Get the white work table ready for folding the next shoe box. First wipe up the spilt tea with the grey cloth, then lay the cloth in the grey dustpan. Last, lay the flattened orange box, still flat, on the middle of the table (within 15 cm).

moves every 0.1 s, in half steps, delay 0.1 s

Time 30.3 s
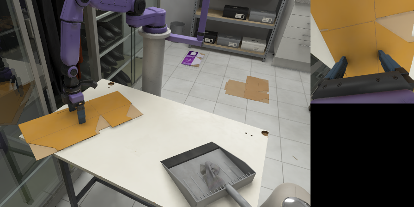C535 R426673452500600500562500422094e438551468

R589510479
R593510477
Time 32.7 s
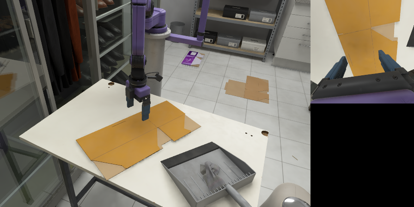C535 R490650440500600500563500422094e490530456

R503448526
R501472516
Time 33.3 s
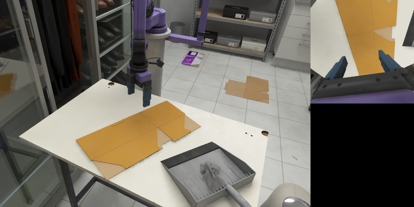C535 R491640445500600500563500422094e491519465

hold
hold
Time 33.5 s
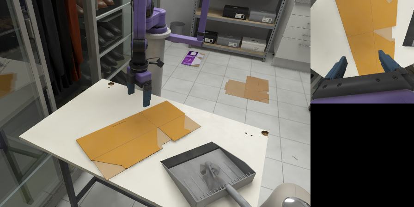C535 R491640445500600500563500422094e491519465

hold
hold
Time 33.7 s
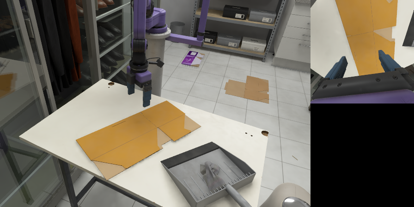C535 R491640445500600500563500422094e491519465

hold
hold
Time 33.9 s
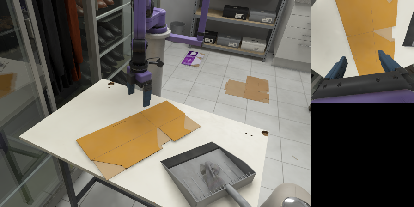C535 R491640445500600500563500422094e491519465

hold
hold
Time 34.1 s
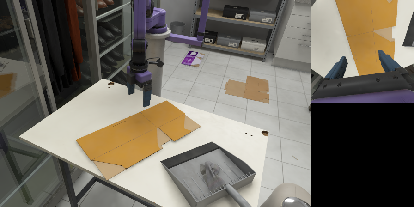C535 R491640445500600500563500422094e491519465

hold
hold
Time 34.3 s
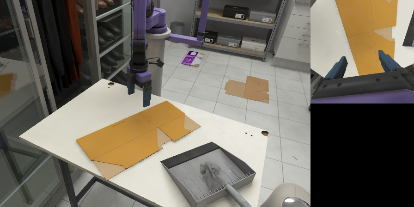C535 R491640445500600500563500422094e491519465

hold
hold
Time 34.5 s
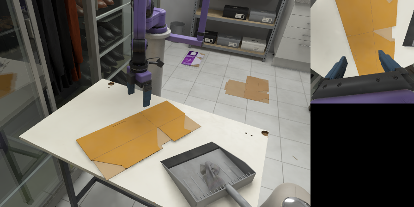C535 R491640445500600500563500422094e491519465

done
